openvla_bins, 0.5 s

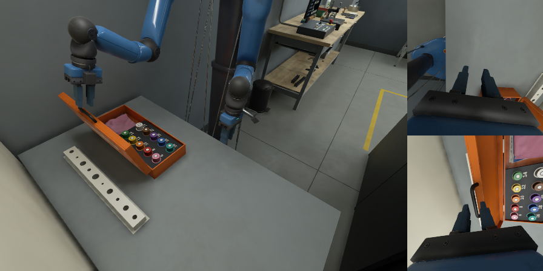R -408 -114 673, -25 86 45, 58 -24 78, 25. L 94 10 808, -13 79 60, -62 41 -67, 32. Base. Camera 701, 4 -73 -69

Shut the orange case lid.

125 138 133 128 128 128 59 128 128 128 128 128 128 87 128 128 128
